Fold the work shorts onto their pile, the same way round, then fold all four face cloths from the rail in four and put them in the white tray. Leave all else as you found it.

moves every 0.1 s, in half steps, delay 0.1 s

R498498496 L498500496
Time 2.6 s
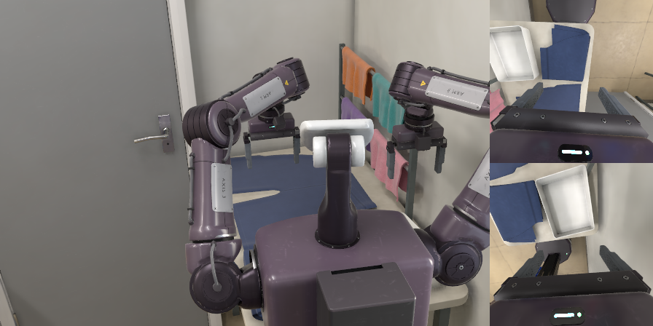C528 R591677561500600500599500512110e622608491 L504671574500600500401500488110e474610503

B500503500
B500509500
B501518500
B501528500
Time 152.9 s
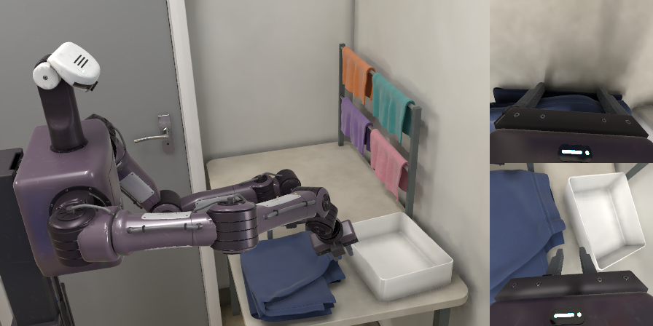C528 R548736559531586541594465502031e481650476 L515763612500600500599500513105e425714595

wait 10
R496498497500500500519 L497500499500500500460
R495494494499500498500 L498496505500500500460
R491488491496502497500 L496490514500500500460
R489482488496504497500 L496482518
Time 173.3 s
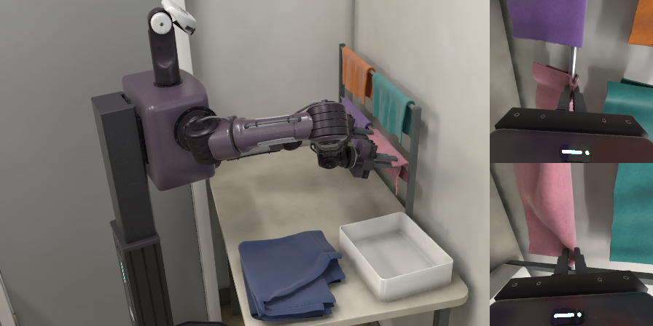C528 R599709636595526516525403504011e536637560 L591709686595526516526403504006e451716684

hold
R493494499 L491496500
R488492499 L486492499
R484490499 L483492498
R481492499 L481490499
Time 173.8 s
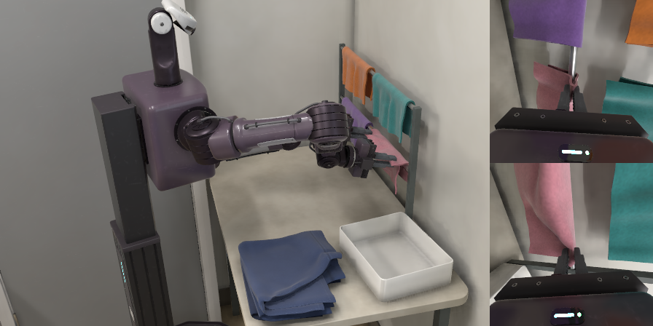C528 R597708636595526516525403504011e536638559 L589708686595526516526403504006e449717684

R478492498 L479492500
R478492498 L478492498e490506494
R477492499 L478494498
R477494499 L477494499
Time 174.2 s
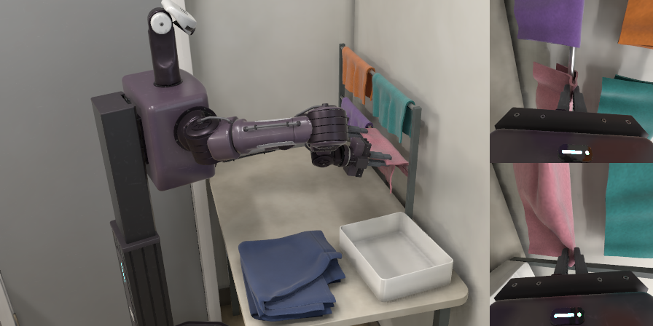C528 R593707635595526516525403504011e535639556 L585707686595526516526403504006e446719684

R475496500 L474494498
R475496500 L475494500
R474496498 L475498500
R474496498 L475498500
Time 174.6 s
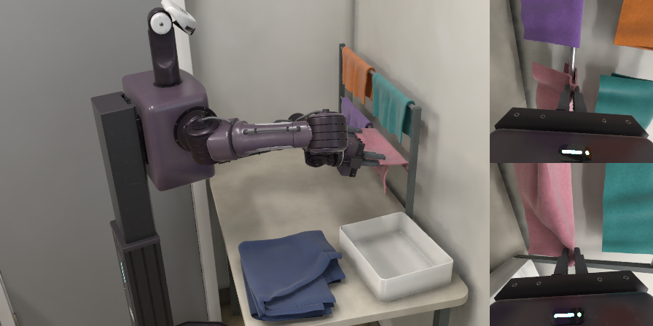C528 R588706635595526516525403504011e535642553 L580706685595526516526403504006e442720684

R473496501498500501500 L474498498
R473500501499500503500 L473498501499500503500
R474502502501500506500 L474500502499500507500
R475502504499500507500 L476504501498500510500
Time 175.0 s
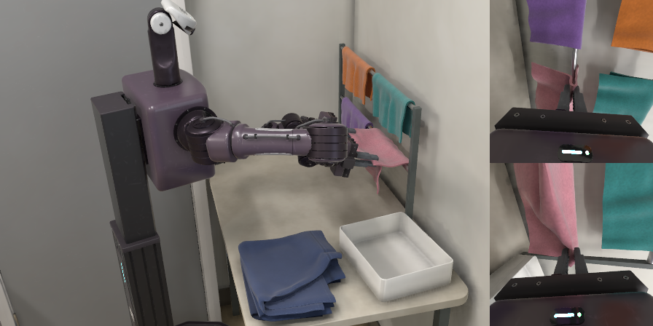C528 R583706635594529516528404505011e534648550 L575706685595528516528404504006e438721685

R476504501497500508500 L478506500497500508500
R479504502497500508500 L479506502497500508500
R480506504499500507500 L478508505500500509500
R480508504499500507500 L480506504499500507500
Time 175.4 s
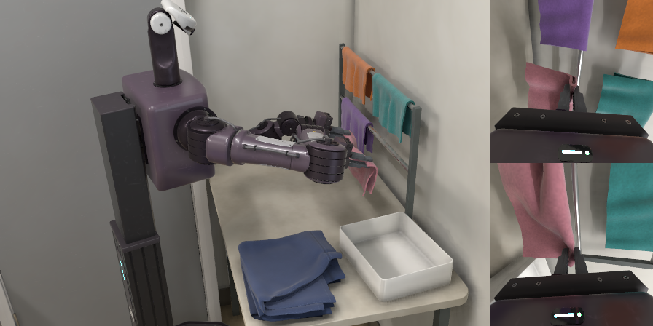C528 R579708635592535516534406506011e533658546 L570708685592535515534406505006e436722686

R480506506499500507500 L482508505499500507500
R482506505498500505500 L482508505499500507500
R484506504498500505500e497532508 L484506504498500505500
R486504503e497524508 L488506504497498504500
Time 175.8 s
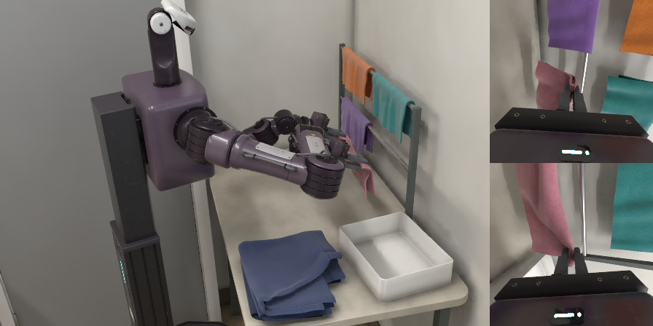C528 R575710636591540515539408507011e531667546 L567710686591540515539408506006e434723686

Re498512505 L492502502499500503500
L496500500
R496498502
hold
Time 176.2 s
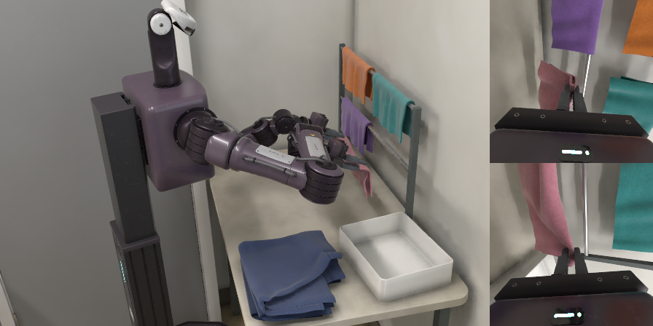C528 R575711636590540515539408507011e531669546 L566711686590541515540409506006e433723686

hold
hold
hold
hold
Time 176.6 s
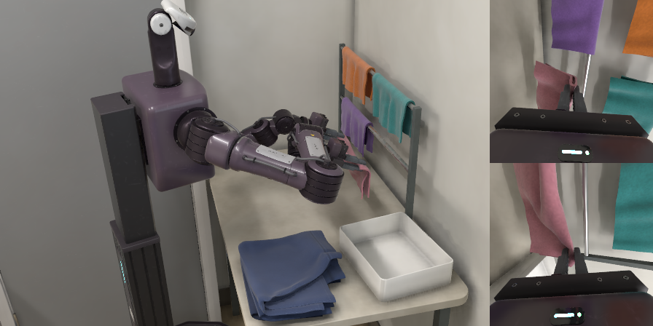C528 R575711636590540515539408507011e531669546 L566711686590541515540409506006e433723686

hold
hold
hold
hold
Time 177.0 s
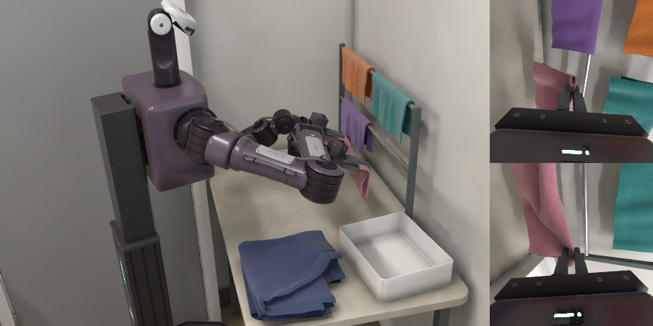C528 R575711636590540515539408507011e531669546 L566711686590541515540409506006e434723686

hold
hold
hold
hold
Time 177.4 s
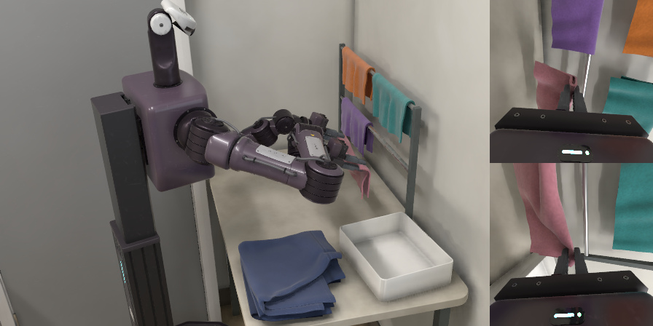C528 R575711636590540515539408507011e531669546 L566711686590541515540409506006e434723686

hold
hold
hold
hold
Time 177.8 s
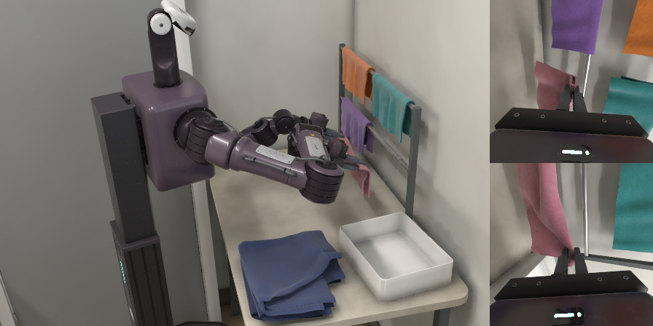C528 R575711636590540515539408507011e531669546 L566711686590541515540409506006e434723686

hold
hold
hold
hold
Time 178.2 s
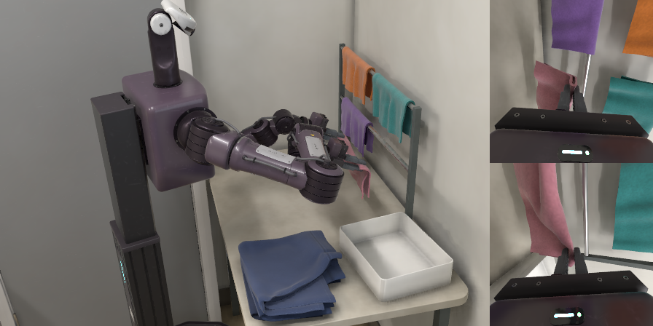C528 R575711636590540515539408507011e531669546 L566711686590541515540409506006e434723686

hold
hold
hold
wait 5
R496508502499500503500 L496508502
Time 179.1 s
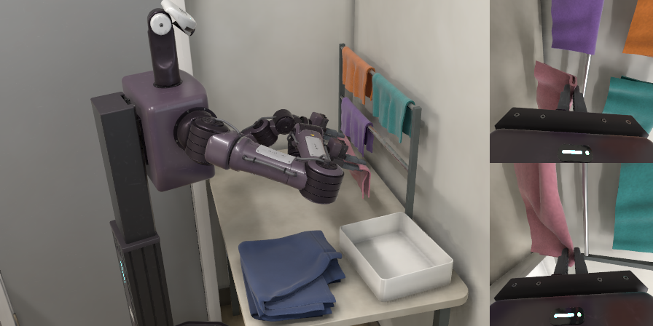C528 R575711636590540515539408507011e531669546 L566711686590541515540409506006e434723686

R496518505498500505500 L497518504499500503500e499498489
R496522505498500505500 L496524505498500505500
R497522504500500504500 L496526505498498505500
R497526506500500504500 L497528506498498505500
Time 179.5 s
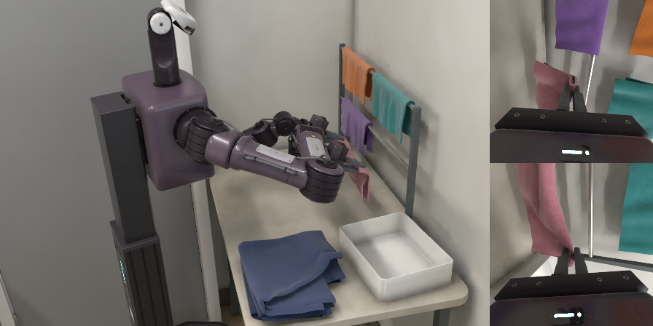C528 R575715637589543515543410508011e531668547 L566715687589543515542410507006e432723684

R497528506498500505500 L497528506498500505500
R496530505499500507500 L497530506499500507500
R494530505499500507500 L496530505499500507500
R497530506499500507500 L496530505499500507500
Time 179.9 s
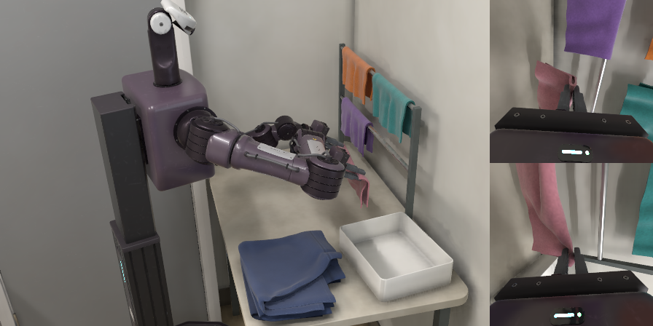C528 R574722638587547515547412508011e532668550 L566722688587547515547412508006e432723684

R496530505499500507500 L497532506499500507500
R496528505499500507500 L497530506499500507500
R496530505497500508500 L497528504497500508500
R497526504497500508500 L496528502497500508500
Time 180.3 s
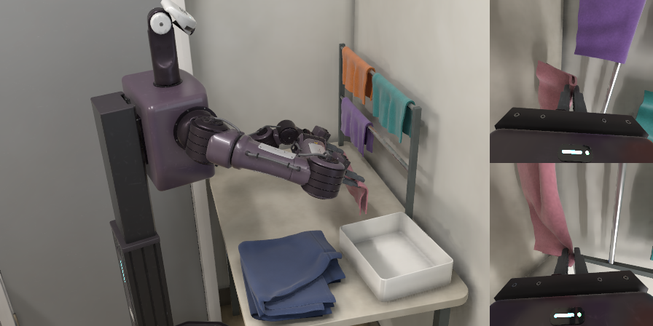C528 R574729639584553514552415509011e532670551 L566729689584552514551415509006e432723684

R496524500499500507500 L496526500499500507500
R487524498499500507500 L488524499499500507500e500502491
R478520498498500505500 L478520498499500507500
R466518495500500504500 L466518495498500505500
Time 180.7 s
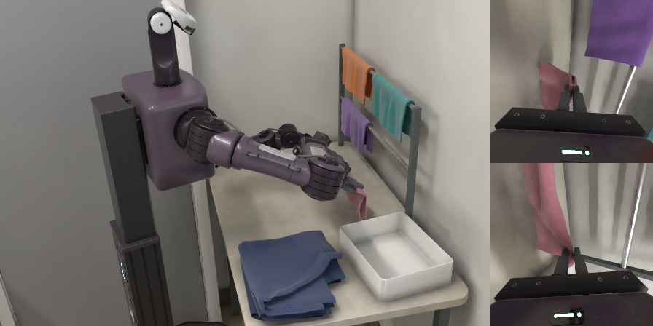C528 R573735639581557513557418510011e532672552 L564735689581557514556418510006e431724683

R456516494500500504500 L458518493500500504500
R453516493498500505500 L453518493500500504500
R456518494 L453518493498500505500
R461520495500500504500e496516505 L459520495498500505500
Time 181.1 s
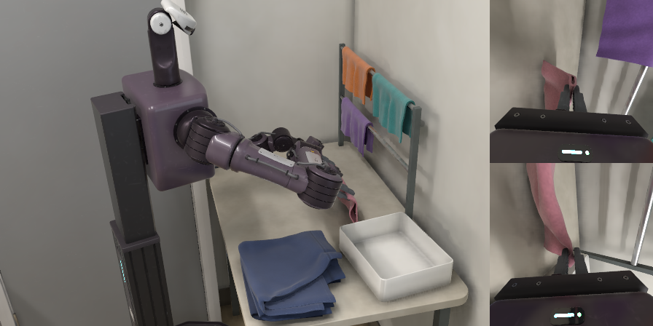C528 R564739637578561513560420510011e529678551 L555739687579560513559420510006e422725683

R466522495498500505500e497514506 L466524495498500505500
R469526496498500505500e497512506 L471526497500500504500
R470526495e498508505 L471528497500500504500
R471526497499500503500e498506505 L473528496498500505500
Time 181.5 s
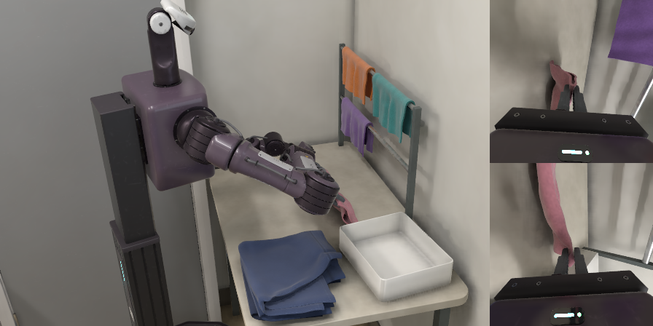C528 R557745636576563513562423511011e529680551 L548745686577563513562422510006e416725683

R473526496498500505500e499506507 L475526495498500505500
R475526495e501504506 L475524495500500504500
R476526497500500504500e501504506 L475526495500500504500
R476522497 L476522497
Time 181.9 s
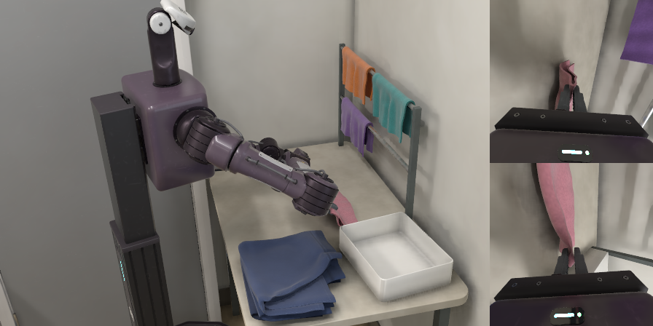C528 R551751635575566512565424511011e528682552 L543751685574566513565425511006e412725683

R476518497499500503500 L476520497499500503500
R476516497499500503500 L476518497
R478516496 L478516496499500503500
R480514497 L480514497e486498491
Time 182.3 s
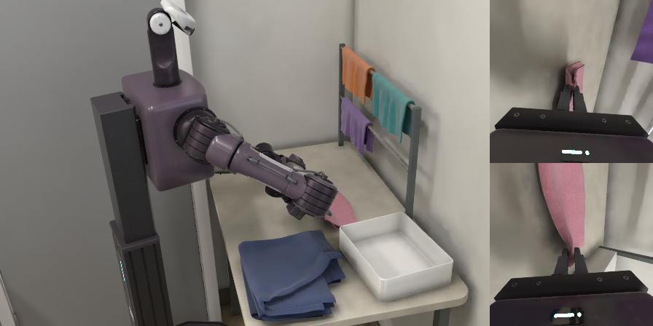C528 R547755634573567512566426511011e528683554 L538756685573567512566426511006e407725683

R480512497 L480512497
R482510496499500503500 L480512497
R483508498 L483510498501500502500
R488506499
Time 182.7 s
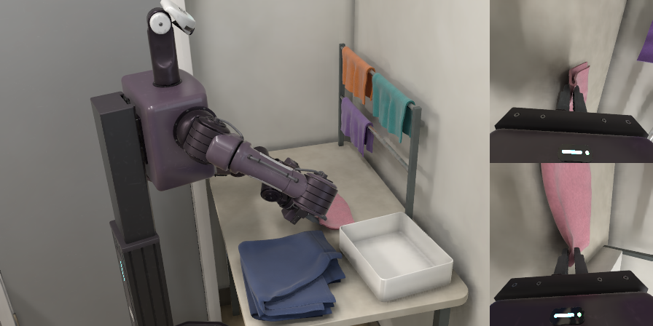C528 R543758634572568512567427511011e528684554 L534759684572568512567426511006e404724683

hold
hold
hold
hold
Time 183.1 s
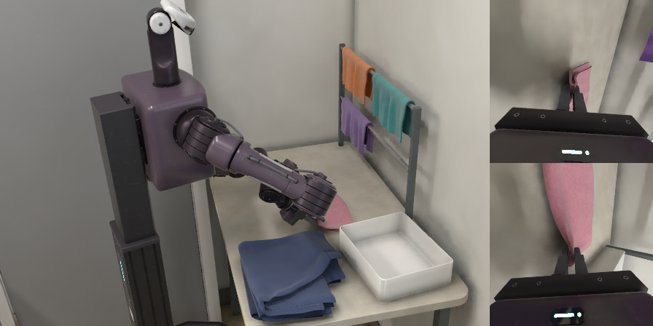C528 R542759634572568512567427511011e528684555 L534759684572568512567427511006e404724683

hold
hold
R499498498
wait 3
R498500501500500500517 L497500499500500500522
hold
hold
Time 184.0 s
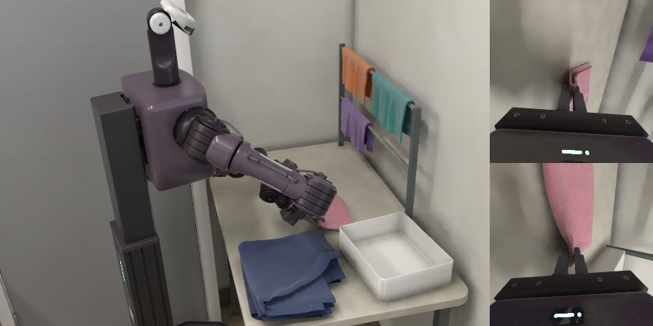C528 R542759634572569512568427511011e528684555 L534759684572568512567427511006e404724683

hold
hold
R497498499
hold
hold
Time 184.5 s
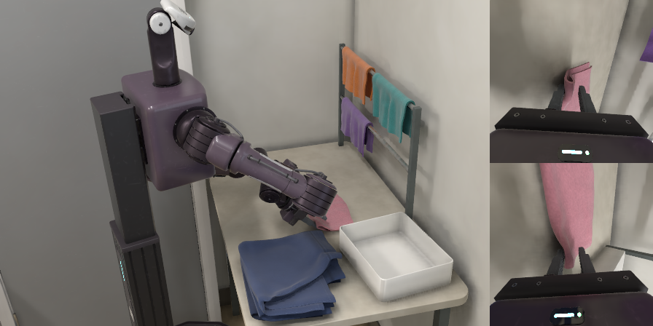C528 R542759633572568512568427511028e528684554 L534759684572568512567427511028e404724683

R493498499 L493498499
R483496498 L483496498
R476492497 L476492497
R473490496 L473490496
R475486495 L475488495
